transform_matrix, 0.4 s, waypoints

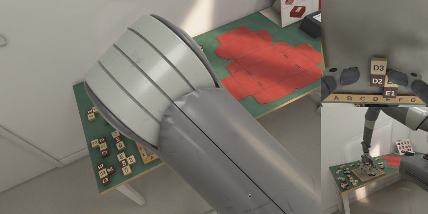R 594 188 49, 1 -2 -100, 18 -98 2, 42, tips 0 -34 158, 30 108 170, 0 31 161, -30 108 170. Base. Camera 199 199 775, 56 -4 -83, -25 -96 -12
matrix: 0.984 0.181 0.005 0.594 0.181 -0.983 -0.022 0.188 0.001 0.022 -1.000 0.049; gripper: 0.042; thumb: 0.000 -0.034 0.158; index: 0.030 0.108 0.170; middle: 0.000 0.031 0.161; ring: -0.030 0.108 0.170
base: 0.000 0.000 0.000

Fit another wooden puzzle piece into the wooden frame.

matrix: 0.958 0.286 0.010 0.676 0.286 -0.958 -0.026 0.322 0.002 0.028 -1.000 0.057; gripper: 0.047; thumb: 0.000 -0.037 0.158; index: 0.030 0.125 0.158; middle: 0.000 0.035 0.160; ring: -0.030 0.125 0.158
